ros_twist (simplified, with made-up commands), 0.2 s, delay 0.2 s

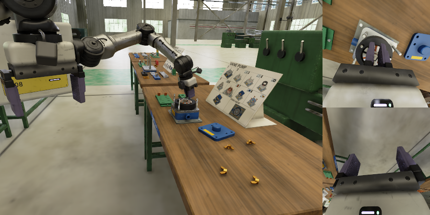R 519 -78 1131, 0 0 -100, 0 -100 0, 94. L 293 652 943, 8 32 -94, 96 -27 -1, 13. Camera 911 -175 1256, -66 66 -36, 70 72 2

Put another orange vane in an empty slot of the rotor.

right_twist: {linear: {x: 0.000, y: 0.000, z: 0.000}, angular: {x: 0.00, y: 0.00, z: 0.00}}
right_gripper: {position: 0.094}
left_twist: {linear: {x: -0.187, y: 0.082, z: 0.012}, angular: {x: 0.00, y: -0.01, z: -0.17}}
left_gripper: {position: 0.013}
